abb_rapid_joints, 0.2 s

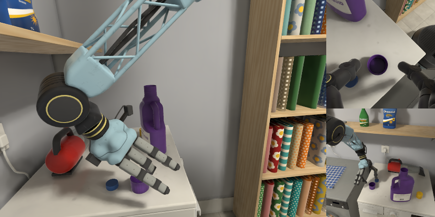R joints -76 75 18 60 -45 79 -119, 249 744 97, 41 -40 -82, -69 -73 1, 77, tips 0 -53 176, 30 122 159, 0 47 178, -30 125 157. Torso joints 714. Camera -200 702 387, 96 -9 -28, -11 -99 -4
MoveAbsJ [-76.2,74.7,18.4,59.7,-45.3,78.5,-119.4], vmax, fine, tool0;
g_MoveTo 77.1;
Set_thumb [0.0,-53.5,175.9];
Set_index [30.3,122.1,159.4];
Set_middle [0.0,47.0,177.9];
Set_ring [-30.3,124.5,156.7];
Set_torso [714.3];

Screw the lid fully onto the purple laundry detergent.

MoveAbsJ [-80.6,80.9,16.3,49.7,-47.3,85.1,-122.8], vmax, fine, tool0;
g_MoveTo 79.1;
Set_thumb [0.0,-52.5,175.9];
Set_index [30.3,124.3,157.2];
Set_middle [0.0,49.4,178.3];
Set_ring [-30.3,125.3,156.6];
